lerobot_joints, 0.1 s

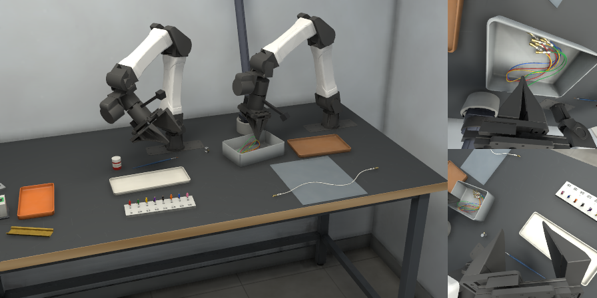R joints -56 -11 127 81 51 72, 260 -347 942, 39 54 -74, 74 -66 -9, 75. L joints 74 13 105 55 82 -87, 181 -35 856, -9 -17 -98, 33 -94 13, 0. Camera 1885 -661 1673, -87 26 -43, 29 96 -2
{"right_j1.pos": -55.9, "right_j2.pos": -10.7, "right_j3.pos": 126.8, "right_j4.pos": 81.2, "right_j5.pos": 51.2, "right_j6.pos": 71.7, "right_grip.pos": 100, "left_j1.pos": 73.5, "left_j2.pos": 12.8, "left_j3.pos": 104.5, "left_j4.pos": 54.7, "left_j5.pos": 82.2, "left_j6.pos": -87.2, "left_grip.pos": 0}

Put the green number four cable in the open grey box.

{"right_j1.pos": -55.9, "right_j2.pos": -10.7, "right_j3.pos": 126.8, "right_j4.pos": 81.2, "right_j5.pos": 51.2, "right_j6.pos": 71.7, "right_grip.pos": 100, "left_j1.pos": 69.7, "left_j2.pos": 13.5, "left_j3.pos": 105.8, "left_j4.pos": 57.2, "left_j5.pos": 79.4, "left_j6.pos": -95.1, "left_grip.pos": 0}
